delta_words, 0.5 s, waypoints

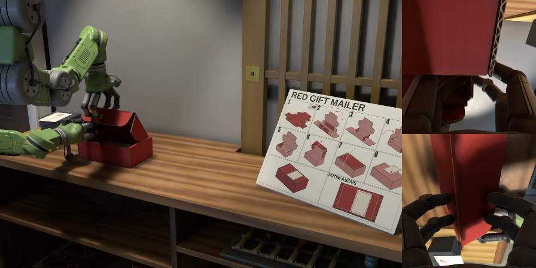R -335 421 1523, 4 100 8, -46 8 -88, 47, tips 18 -31 131, 18 32 131, -18 31 131, -18 -31 131. L -391 470 1566, 44 5 90, -90 3 43, 8, tips 19 14 145, 18 -10 145, -18 -12 145, -18 12 145. Base. Camera 572, 0 31 95, 100 2 0

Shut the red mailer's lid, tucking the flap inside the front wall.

R down 1 tipaway 0 close 1t500500501i500499500m500500500r500500500 L left 3 up 1 near 7 close 1t500497501i500498502m500500502r500499502 B500500500
